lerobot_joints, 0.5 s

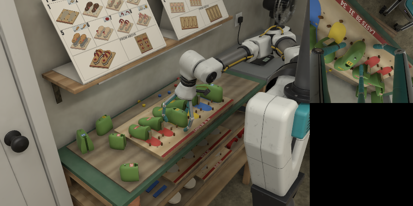R joints 84 60 -95 136 65 -82 -21, 494 -194 57, 22 1 -98, -18 98 -3, 96, tips 0 -63 200, 44 25 199, -44 25 200. Torso joints 318. Base. Camera -147 606 785, 59 -61 -53, -74 -67 -5
{"j1.pos": 84.3, "j2.pos": 59.5, "j3.pos": -94.8, "j4.pos": 136.3, "j5.pos": 65.2, "j6.pos": -81.9, "j7.pos": -21.5, "grip.pos": 55, "thumb_x.pos": 0.0, "thumb_y.pos": -62.6, "thumb_z.pos": 199.6, "index_x.pos": 43.7, "index_y.pos": 25.2, "index_z.pos": 199.3, "middle_x.pos": -44.1, "middle_y.pos": 25.1, "middle_z.pos": 199.7, "t1.pos": 318.3, "forward.pos": 0.0, "left.pos": 0.0, "turn_left.pos": 0.0}

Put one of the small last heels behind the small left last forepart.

{"j1.pos": 84.3, "j2.pos": 59.5, "j3.pos": -94.8, "j4.pos": 136.3, "j5.pos": 65.2, "j6.pos": -81.9, "j7.pos": -21.5, "grip.pos": 53, "thumb_x.pos": 0.0, "thumb_y.pos": -53.8, "thumb_z.pos": 199.6, "index_x.pos": 44.7, "index_y.pos": 25.3, "index_z.pos": 199.2, "middle_x.pos": -44.5, "middle_y.pos": 25.5, "middle_z.pos": 199.7, "t1.pos": 318.3, "forward.pos": 0.0, "left.pos": 0.1, "turn_left.pos": 0.0}
